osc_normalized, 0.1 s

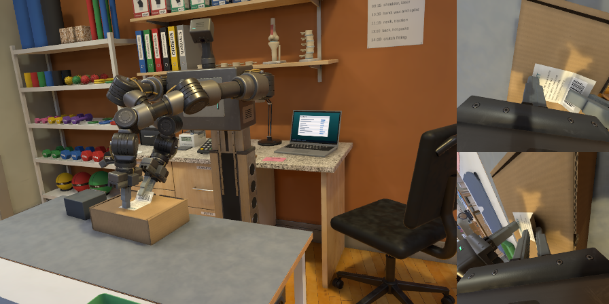R 579 -5 107, 70 -5 -71, -71 5 -71, 14. L 662 -12 100, 6 -11 -99, -99 8 -7, 0. Base. Camera 1538 858 546, -86 -46 -24, -45 89 -7

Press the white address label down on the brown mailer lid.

[0.000, 0.000, 0.000, 0.000, 0.000, 0.000, 0.75, 0.001, 0.000, -0.005, 0.000, 0.000, 0.000, 1.00, 0.000, 0.000, 0.000]
